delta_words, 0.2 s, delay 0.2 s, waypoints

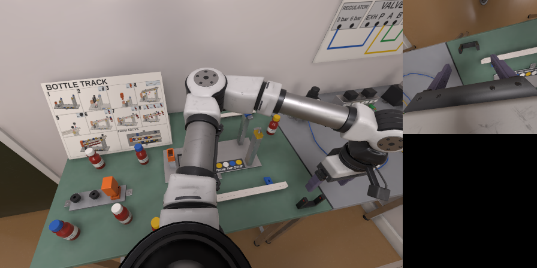R 354 478 231, 0 100 0, -98 0 -19, 91. Base. Camera 626, 0 75 66, 100 0 0

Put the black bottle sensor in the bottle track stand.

R right 5 down 48 away 1 tipaway 0 B500500500
